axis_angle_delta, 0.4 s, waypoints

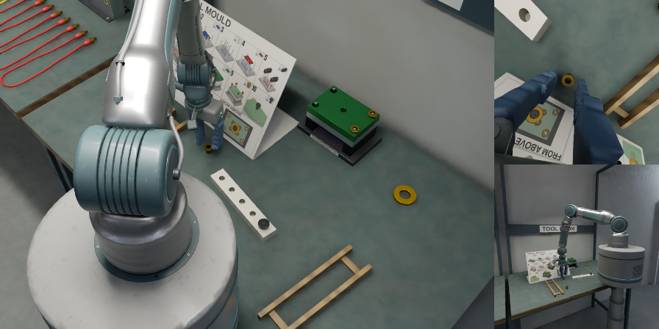R 413 320 45, 0 -1 -100, -32 95 -1, 34. Base. Camera -178 -449 1156, 43 44 -79, 71 -70 0

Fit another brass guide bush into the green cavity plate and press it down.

position: 0.1 -0.2 0.1
base: 0.0 0.0 0.0
